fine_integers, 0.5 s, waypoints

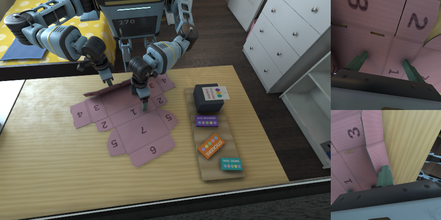R 503 -182 56, 1 1 -100, -96 -27 -1, 0. L 604 -49 16, 4 -14 -99, 96 29 0, 99. Base. Camera 1056 -26 653, -50 12 -86, 21 98 2
50327,-18223,5573,-24961,18858,-33,0,60394,-4940,1595,18007,24276,-1293,9920,0,0,0

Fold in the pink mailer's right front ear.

43208,-24494,5058,-24986,18878,102,6043,60304,-4973,511,17999,24328,-1262,10042,-14,-4,1
